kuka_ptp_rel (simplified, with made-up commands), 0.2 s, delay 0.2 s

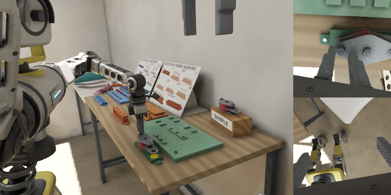R joints -23 147 50 77 -41 108 -148, 398 -243 1310, 0 0 -100, 0 -100 0, 110. L joints 107 72 -122 123 -94 75 -127, 348 303 916, -1 1 -100, 5 -100 -1, 22. Torso joints 429. Base. Camera 246 -583 1308, 15 95 -27, 98 -18 -9

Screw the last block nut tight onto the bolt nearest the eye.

R: PTP_REL {A1 0.09, A2 -0.12, A3 -0.01, A4 0.44, A5 0.00, A6 -0.22, A7 0.21}
L: PTP_REL {A1 -1.71, A2 -6.87, A3 1.42, A4 -4.27, A5 1.97, A6 -1.95, A7 25.95}
L: GRIP(25.1)
SET_torso({t1 1.4})
